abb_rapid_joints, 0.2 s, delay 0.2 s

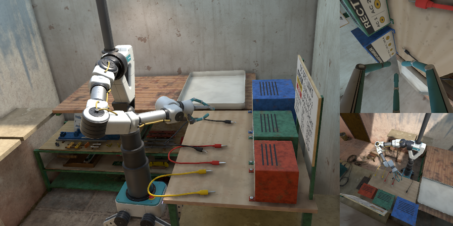R joints 59 75 -80 125 -100 12 57, 486 -63 161, 54 74 -41, -84 41 -36, 37, tips 0 -25 200, 22 12 200, -22 12 200. Torso joints 393. Base. Camera 723 -1508 867, -26 86 -43, 96 24 -11
MoveAbsJ [59.1,75.0,-79.8,125.2,-99.8,12.3,56.8], vmax, fine, tool0;
g_MoveTo 37.1;
Set_thumb [0.0,-25.1,199.7];
Set_index [21.7,12.2,199.5];
Set_middle [-21.6,12.2,199.5];
Set_torso [392.7];
Set_base [0.0,0.0,0.0];

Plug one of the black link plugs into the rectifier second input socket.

MoveAbsJ [72.7,75.7,-90.4,129.7,-107.3,24.1,69.8], vmax, fine, tool0;
g_MoveTo 37.4;
Set_thumb [0.0,-25.2,199.1];
Set_index [21.9,12.3,199.6];
Set_middle [-21.9,12.3,199.6];
Set_base [-0.1,0.0,0.0];
